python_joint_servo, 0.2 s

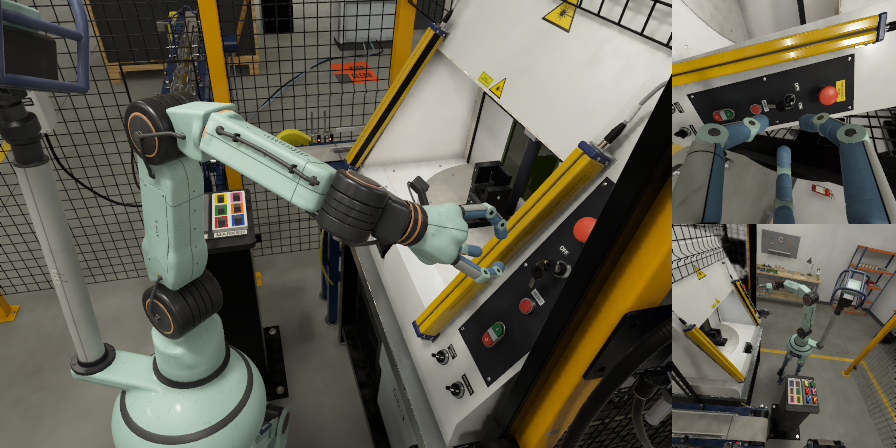R joints 113 -1 101 67 51 -30, -29 -552 465, 37 -80 -47, -48 -60 64, 41, tips 0 -29 147, 25 14 146, -25 14 147. Torso joints 235. Base. Camera -564 -414 929, 75 14 -64, 20 -98 2
arm.servo_j([1.968, -0.012, 1.757, 1.173, 0.889, -0.528])
arm.gripper.move(0.041)
arm.move_thumb(0.000, -0.029, 0.147)
arm.move_index(0.025, 0.014, 0.146)
arm.move_middle(-0.025, 0.014, 0.147)
torso.move(0.235)
base.move(0.000, 0.000, 0.000)

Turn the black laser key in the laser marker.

arm.servo_j([1.969, -0.001, 1.753, 1.188, 0.865, -0.506])
arm.move_index(0.025, 0.014, 0.147)
arm.move_middle(-0.024, 0.014, 0.147)
